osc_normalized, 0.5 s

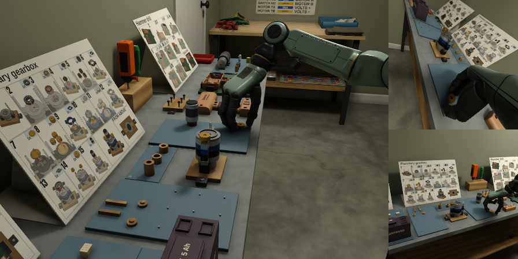R 422 -251 21, 0 0 -100, 96 27 0, 38, tips 19 28 149, 31 85 150, 8 84 150, -13 48 80. Camera 753 659 437, -19 -89 -42, -98 21 0

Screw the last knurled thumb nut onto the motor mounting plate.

[0.000, 0.000, -0.006, 0.000, 0.000, 0.000, 0.57, 0.005, 0.044, 0.000, 0.000, -0.032, 0.000, 0.000, -0.041, 0.000, 0.000, 0.000, 0.000]
